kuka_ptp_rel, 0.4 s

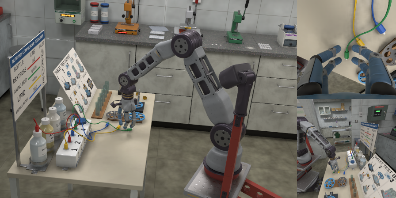R joints 6 30 106 0 44 27, 841 -55 46, 0 0 -100, 84 -54 0, 26, tips 18 -21 146, 18 21 147, -18 21 147, -18 -21 147. Torso joints 330. Base. Camera -1 1514 1025, 38 -82 -42, -89 -45 7

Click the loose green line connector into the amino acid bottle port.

PTP_REL {A1 -0.02, A2 1.90, A3 0.56, A4 0.69, A5 -2.58, A6 1.18}
